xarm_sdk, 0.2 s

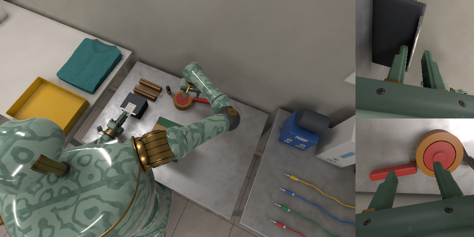R 390 -503 875, 0 0 -100, 52 86 0, 56. L 441 -125 800, 67 -73 -13, 10 -9 99, 23. Base. Camera -143 -255 1887, 39 -12 -91, -34 -94 -2
right.set_servo_cartesian([390.0, -503.5, 875.3, -179.8, 0.0, 149.0])
right.set_gripper_position(431)
left.set_servo_cartesian([441.3, -125.5, 800.1, 97.6, 0.5, 42.8])
left.set_gripper_position(177)
base.move(0.0, 0.0, 0.0)

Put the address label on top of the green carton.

right.set_servo_cartesian([388.5, -497.8, 880.2, -180.1, -0.2, 156.7])
left.set_servo_cartesian([441.2, -125.4, 799.8, 97.7, 0.4, 42.8])
left.set_gripper_position(164)
